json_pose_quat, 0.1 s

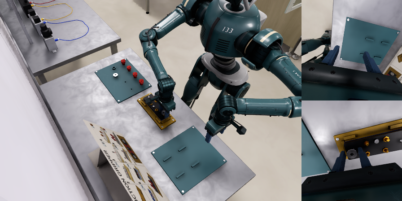R 454 58 64, 0 -1 -100, -2 -100 1, 36. L 397 333 167, 0 0 -100, 100 -2 0, 69. Base. Camera 911 584 1035, -36 -51 -78, -82 58 0
{"right": {"position": [0.454, 0.058, 0.064], "rotation": [0.003, 1.000, -0.009, 0.000], "gripper": 0.036}, "left": {"position": [0.397, 0.333, 0.167], "rotation": [0.002, -0.713, -0.701, 0.001], "gripper": 0.069}, "base": [0.000, 0.000, 0.000]}

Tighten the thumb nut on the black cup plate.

{"right": {"rotation": [0.001, 0.971, 0.237, -0.003]}}
